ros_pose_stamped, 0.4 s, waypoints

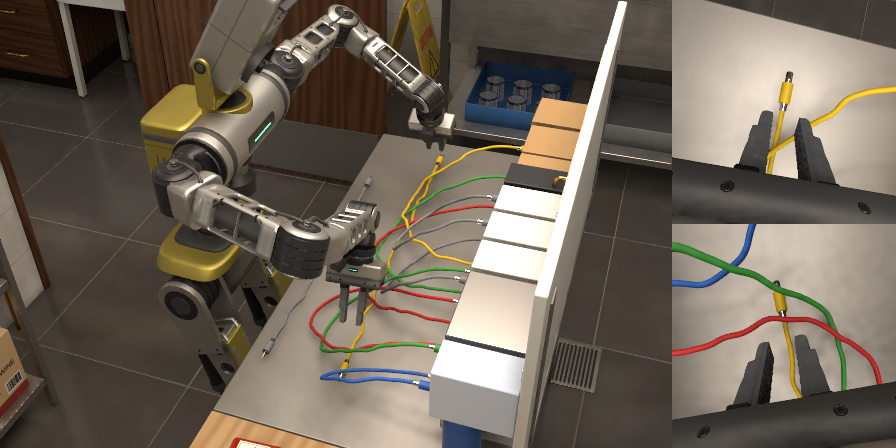R 348 -143 93, 3 -43 -90, -100 -8 0, 23. L 327 534 86, 0 42 -91, 100 0 0, 23. Base. Camera 812 -1283 1297, -31 72 -62, 93 36 -4
right_pose: {position: {x: 0.3479, y: -0.1433, z: 0.0931}, orientation: {x: 0.716, y: -0.663, z: 0.160, w: 0.149}}
right_gripper: {position: 0.0228}
left_pose: {position: {x: 0.3274, y: 0.5344, z: 0.0861}, orientation: {x: -0.691, y: -0.691, z: -0.150, w: 0.151}}
left_gripper: {position: 0.0230}
base: {forward: 0.0000, left: 0.0000, turn_left: 0.000}

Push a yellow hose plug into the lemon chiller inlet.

right_pose: {position: {x: 0.3478, y: -0.1393, z: 0.0668}, orientation: {x: 0.717, y: -0.663, z: 0.160, w: 0.148}}
left_pose: {position: {x: 0.3288, y: 0.5403, z: 0.0736}, orientation: {x: -0.695, y: -0.687, z: -0.154, w: 0.147}}
base: {forward: 0.0009, left: -0.0001, turn_left: 0.000}
